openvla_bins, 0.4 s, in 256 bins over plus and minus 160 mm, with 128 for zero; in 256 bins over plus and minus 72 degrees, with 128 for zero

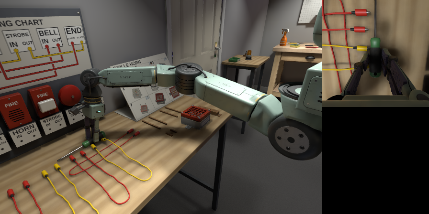R -283 122 744, -9 95 29, -74 -26 62, 32. Base. Camera 449, -6 -90 -44

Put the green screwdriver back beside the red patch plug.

126 124 126 128 128 129 60 128 128 128
